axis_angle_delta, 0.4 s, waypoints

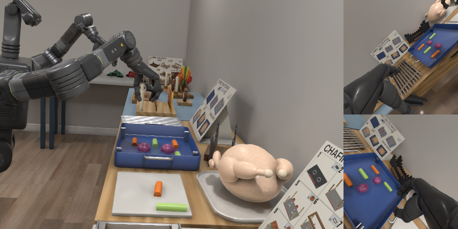R 493 -267 1113, 0 0 -100, 100 8 0, 32, tips 15 23 124, 24 70 125, 6 70 125, -10 41 66, -21 39 59. L 421 291 1183, 0 0 -100, -91 42 0, 96, tips 15 12 123, 21 -106 124, 4 -106 125, -13 -107 122, -28 -104 102. Base. Camera 113 -1554 1349, 35 91 -21, 94 -34 8

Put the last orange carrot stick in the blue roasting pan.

right position: -0.3 0.1 0.2; rotation: -0.39 -0.92 -0.05 0.2; gripper: 3.2; thumb: -0.1 0.0 0.0; index: 0.0 0.0 0.0; middle: 0.0 0.0 0.0; ring: 0.0 0.0 0.0; little: 0.0 0.0 0.0
left position: -0.3 0.2 0.1; rotation: -0.44 -0.90 0.03 0.2
base: 3.1 -1.3 -4.8
